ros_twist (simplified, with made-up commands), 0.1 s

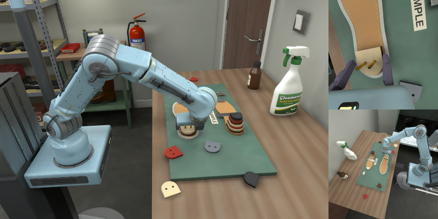R 580 -23 47, 0 52 -85, 100 1 0, 68. Base. Camera 456 -762 584, 0 85 -52, 100 -3 -4

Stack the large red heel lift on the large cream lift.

twist: {linear: {x: 0.001, y: -0.001, z: 0.075}, angular: {x: 0.00, y: 0.00, z: 0.00}}
gripper: {position: 0.068}
cmd_vel: {linear: {x: 0.000, y: 0.000}, angular: {z: 0.00}}
